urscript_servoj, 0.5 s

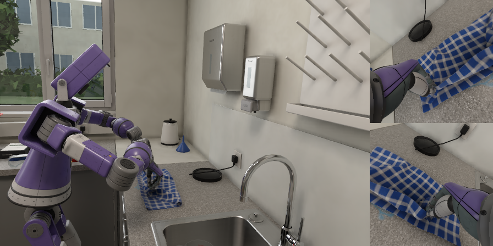R joints 71 34 -76 114 46 -86 78, 406 -39 969, -27 10 -96, 96 0 -28, 0, tips 15 42 125, 22 52 126, 4 49 126, -13 47 122. L joints 75 60 -83 120 51 -72 64, 400 203 961, -26 0 -97, -97 0 26, 0, tips 15 -44 124, 22 -51 126, 2 -47 124, -13 -47 122. Torso joints 523. Camera 220 -1231 1524, 28 94 -19, 96 -28 4
servoj([1.2358, 0.5955, -1.3193, 1.9859, 0.8104, -1.5062, 1.3533]) # right
rq_move(255) # right
set_thumb([0.015, 0.042, 0.125]) # right
set_index([0.022, 0.052, 0.126]) # right
set_middle([0.004, 0.049, 0.126]) # right
set_ring([-0.013, 0.047, 0.122]) # right
servoj([1.3130, 1.0557, -1.4415, 2.0904, 0.8936, -1.2639, 1.1180]) # left
rq_move(255) # left
set_thumb([0.015, -0.044, 0.124]) # left
set_index([0.022, -0.051, 0.126]) # left
set_middle([0.002, -0.047, 0.124]) # left
set_ring([-0.013, -0.047, 0.122]) # left
set_torso([0.523])

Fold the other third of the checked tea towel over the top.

servoj([1.2397, 0.5695, -1.3280, 1.9642, 0.8107, -1.5167, 1.3446]) # right
rq_move(228) # right
set_thumb([0.015, 0.033, 0.125]) # right
set_index([0.022, 0.062, 0.127]) # right
set_middle([0.004, 0.060, 0.126]) # right
set_ring([-0.013, 0.060, 0.122]) # right
set_thumb([0.020, -0.076, 0.106]) # left
set_index([0.018, -0.028, 0.114]) # left
set_middle([0.005, -0.039, 0.120]) # left
set_ring([-0.013, -0.048, 0.122]) # left
